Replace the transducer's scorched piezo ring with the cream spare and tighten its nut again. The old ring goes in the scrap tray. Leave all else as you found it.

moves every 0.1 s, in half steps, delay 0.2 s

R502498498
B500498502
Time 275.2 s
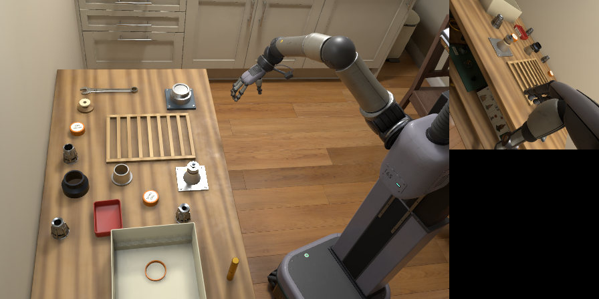C549 R553752534500600500410500456081t513490603i518589604m503590605r489590602e599668491

B499492508
B498483516
B496474524
B495466531
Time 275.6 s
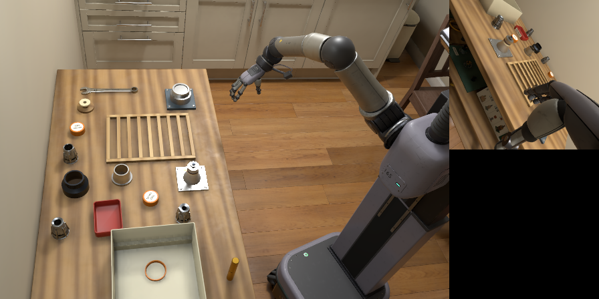C549 R551752534500600500411500455081t513490603i518589604m503590605r489590602e598668492

B495459538
B495452544
B495446549
R498500499 B494441554
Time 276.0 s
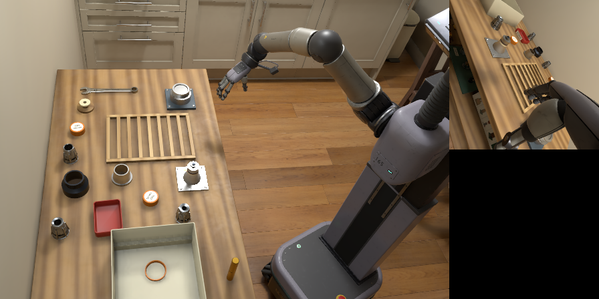C549 R538752535500600500416500446081t513490603i518589604m503590605r489590602e590668497

B494438558
B494435561
B494432563
B494431564
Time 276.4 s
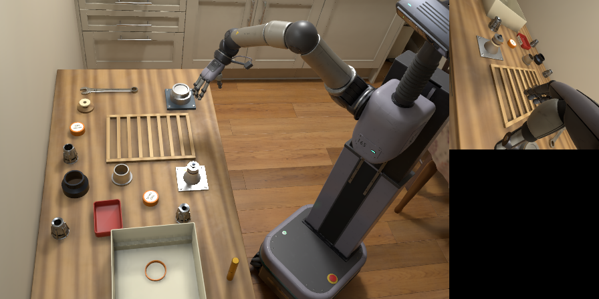C549 R516752534500600500426500432081t513490603i518589604m503590605r489590602e575669505

B494431563
B494432562
B494434561
B494438558
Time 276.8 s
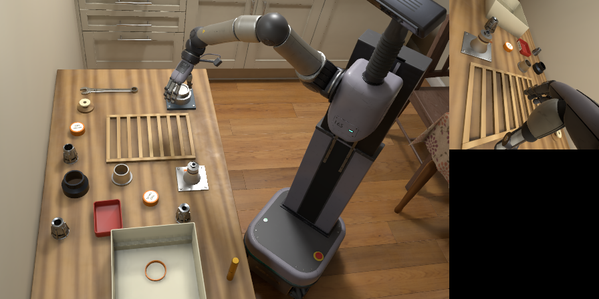C549 R491752528500600500441500419081t513490603i518589604m503590605r489590602e555668511

B494442554
B495447549
B495453544
B495460538
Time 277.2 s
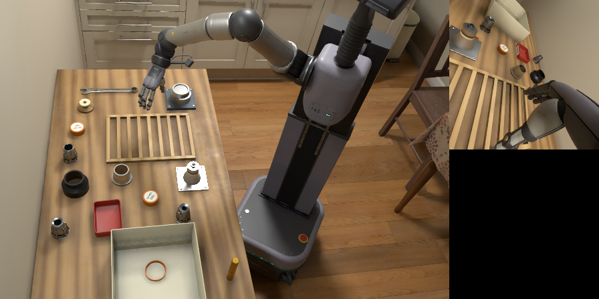C549 R471752519500600500456500410081t513490603i518589604m503590605r489590602e536668513

B496467531
B497475523
B498483515
B499492508
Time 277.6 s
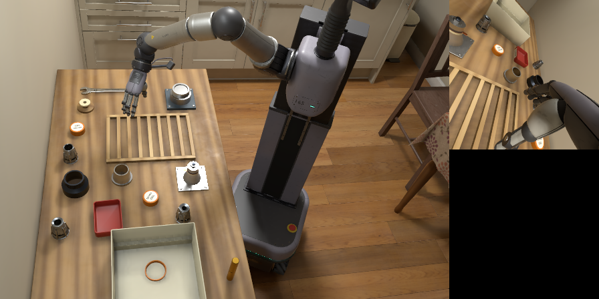C549 R460752512500600500465500406081t513490603i518589604m503590605r489590602e524668512

hold
hold
hold
hold
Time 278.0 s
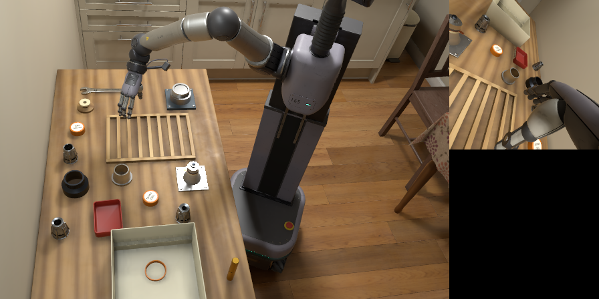C549 R457752509500600500468500405081t513490603i518589604m503590605r489590602e520668511

hold
E490505
E465516
E436529
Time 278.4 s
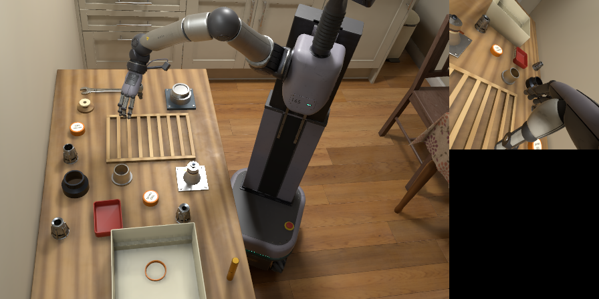C549 R457752509500600500468500405081t513490603i518589604m503590605r489590602e520668511

E417538
E421537
E445525
hold
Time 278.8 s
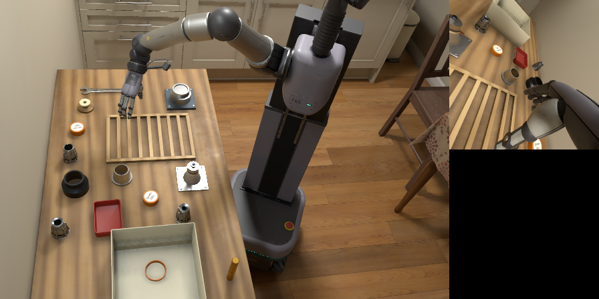C549 R457752509500600500468500405081t513490603i518589604m503590605r489590602e520668511

hold
hold
hold
hold
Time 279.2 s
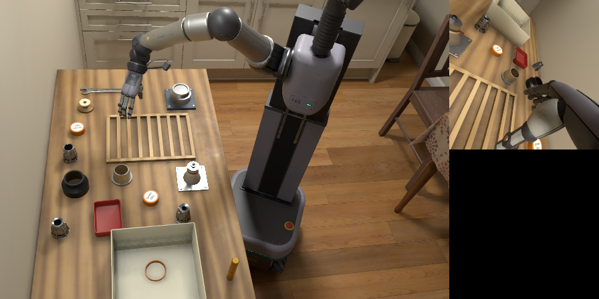C549 R457752509500600500468500405081t513490603i518589604m503590605r489590602e520668511

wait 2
Ri499500500m500496500r500499500
Ri498500500m500476497r500485501
Ri496500500m501455480r501459492
Ri496500500m502456466r502448467
Rm501475463r502464457
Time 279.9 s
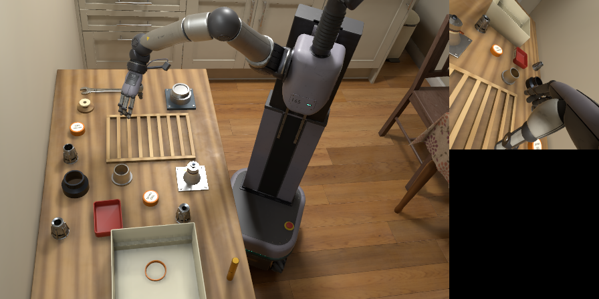C549 R457752509500600500468500405078t513490603i516589604m503573604r490579603e520668511

Rm501491477r502486467
hold
Rm500499497r500499494
R503498499r500501496
